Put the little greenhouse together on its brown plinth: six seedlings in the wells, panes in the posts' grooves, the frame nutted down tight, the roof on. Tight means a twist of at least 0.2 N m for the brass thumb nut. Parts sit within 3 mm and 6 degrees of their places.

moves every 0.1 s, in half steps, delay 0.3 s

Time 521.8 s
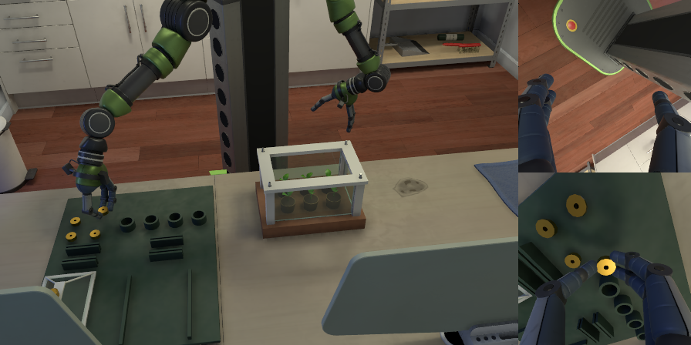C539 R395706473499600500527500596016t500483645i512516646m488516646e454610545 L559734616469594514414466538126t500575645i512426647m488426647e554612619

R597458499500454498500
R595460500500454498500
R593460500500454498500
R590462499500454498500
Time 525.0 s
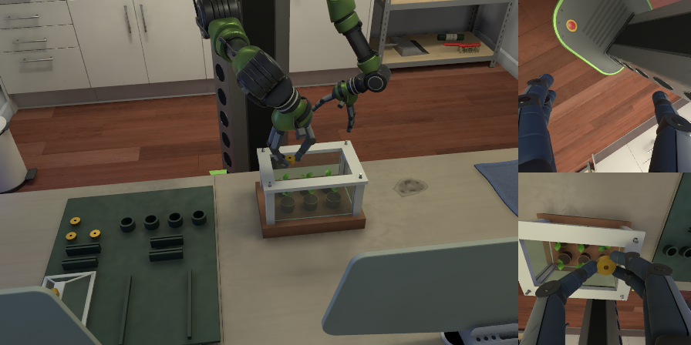C539 R517667470499600500406499465016t500483645i512516646m488516646e471611545 L559734616469594514414466538126t500575645i512426647m488426647e554612619

R607482501500454500500
R609484500502454500500
R609490498501456498500
R603500500500460498500
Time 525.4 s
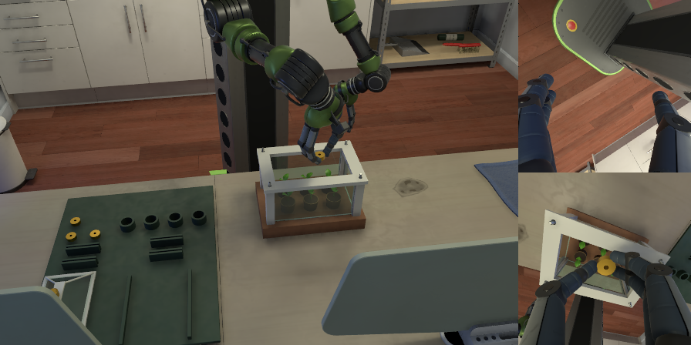C539 R535664470499600500419499441016t500483645i512516646m488516646e479609535 L559734616469594514414466538126t500575645i512426647m488426647e554612619

R579518501500472498500
R550530502500484500500
R523528503
hold
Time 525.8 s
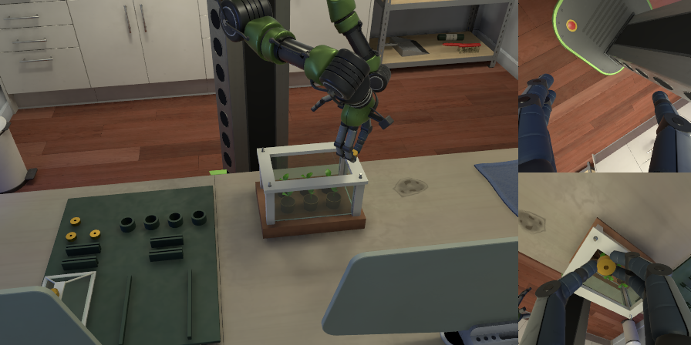C539 R552664469499600500435499424016t500483645i512516646m488516646e490603526 L560734616469594514414466538126t500575645i512426647m488426647e554612619

hold
R498500500500500498500
hold
hold
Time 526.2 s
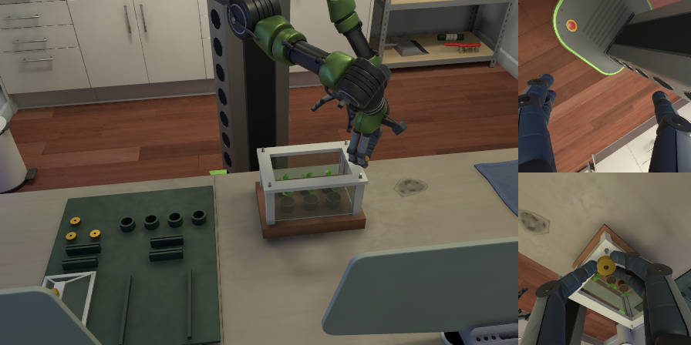C539 R556668469499600500437499422016t500483645i512516646m488516646e493602524 L559734616469594514414466538126t500575645i512426647m488426647e554612619

R498500500
R498504500
R498510500
R498512500
R498512500
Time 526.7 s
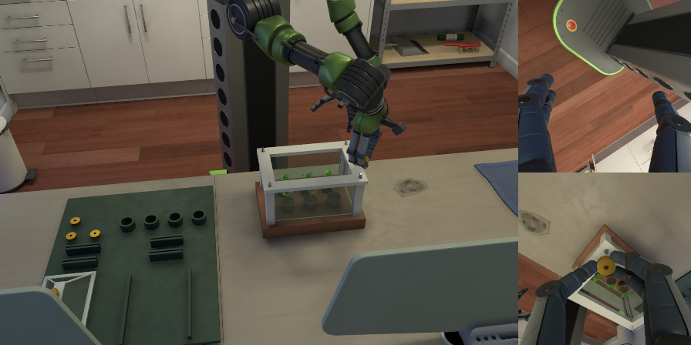C539 R556668469499600500437500422016t500483645i512516646m488516646e493602524 L559734616469594514414466538126t500575645i512426647m488426647e554612619

R498512500t500505498m500493497
R498512500
R498512500500500498500
R498512500
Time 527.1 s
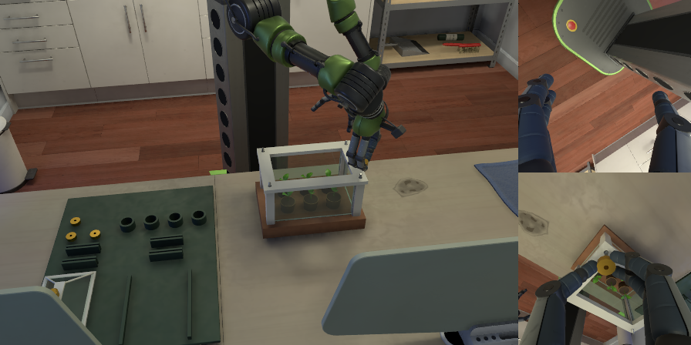C539 R555671469499600500437500422016t500483645i512516646m488516646e493601523 L559734616469594514414466538126t500575645i512426647m488426647e554612619

R499512502
R499514502
R498512500
R498512500
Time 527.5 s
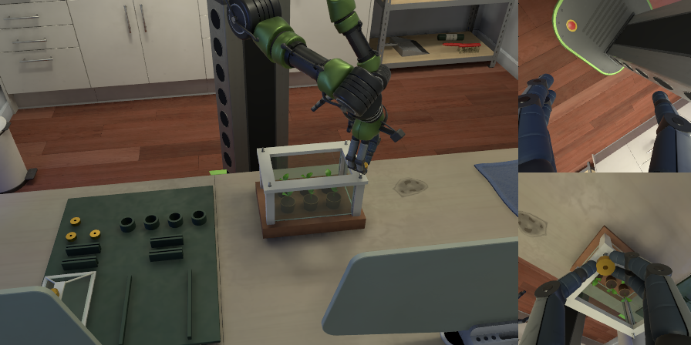C539 R555673469500600500437500422016t500482645i512515646m488515646e493601523 L559734616469594514414466538126t500575645i512426647m488426647e554612619

R498512500
R499512502
R498512500
R499512502
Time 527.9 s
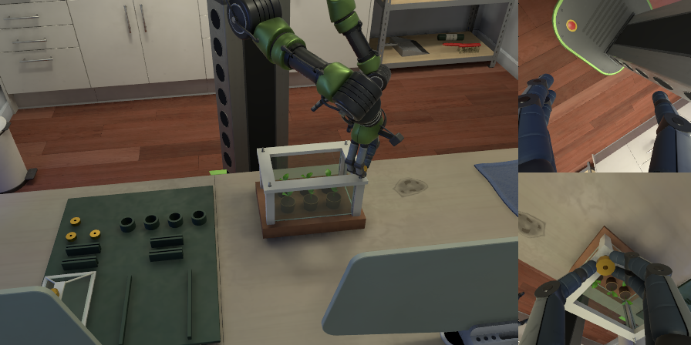C539 R555676469500600500437500422016t500482645i512515646m488515646e493601523 L559734616469594514414466538126t500575645i512426647m488426647e554612619

R499512502
hold
hold
hold
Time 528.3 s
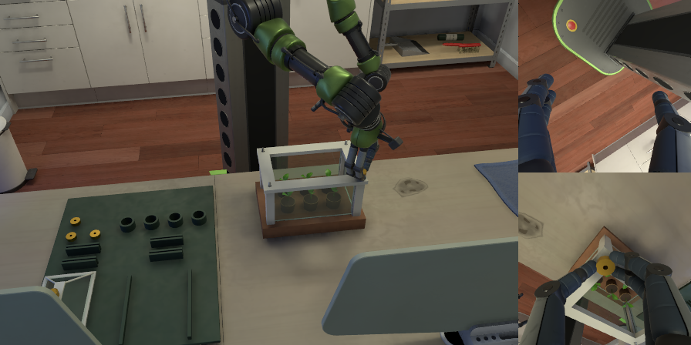C539 R555678469500600500437500422016t500482645i512515646m488515646e494601522 L559734616469594514414466538126t500575645i512426647m488426647e554612619

R498502500500542500500t500508498i500495498
R498502500500586500500i500494498m500493498
R499500502500618500500
R497500505500628498500t500508497
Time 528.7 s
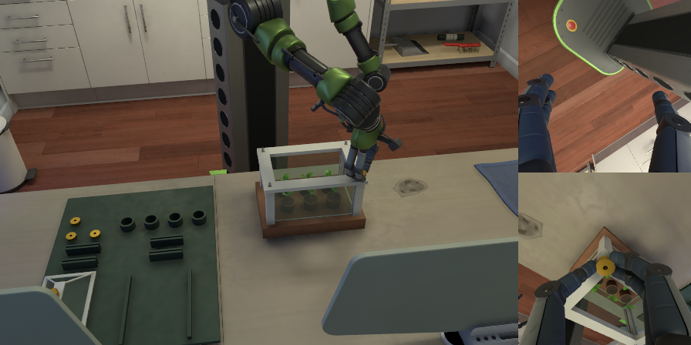C539 R555678469500600500433500426016t500482645i512515646m488515646e493601523 L559734616469594514414466538126t500575645i512426647m488426647e554612619

R499500504500630498500
R499500502500630498500
R499500502500626498500
R500500502497620497500
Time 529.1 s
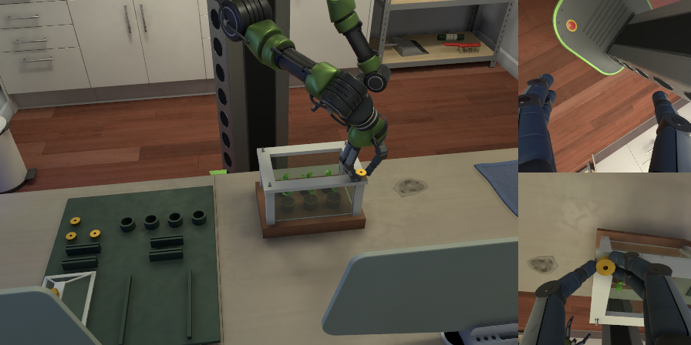C539 R555678469499600500401499487015t500483645i512514646m488515646e486607533 L559734616469594514414466538126t500575645i512426647m488426647e554612619

R502500501497590497500
R502500501497552497500
hold
hold
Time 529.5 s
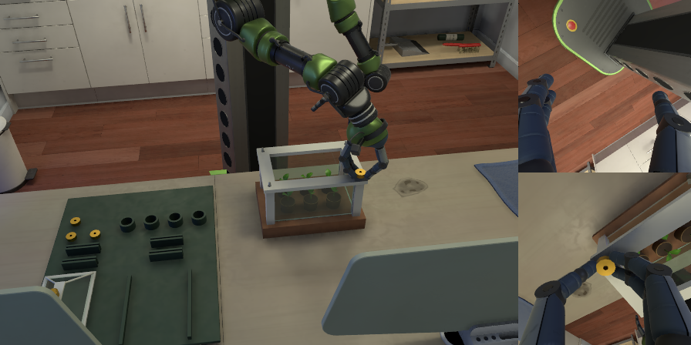C539 R555678469500600501415499553015t500483644i512515646m488515646e482609541 L559734616469594514414466538126t500575645i512426647m488426647e554612619

hold
hold
R499500502500496500500t500505499i500496499m500495499
R499500502500488500500t500501500i500499500m500499500
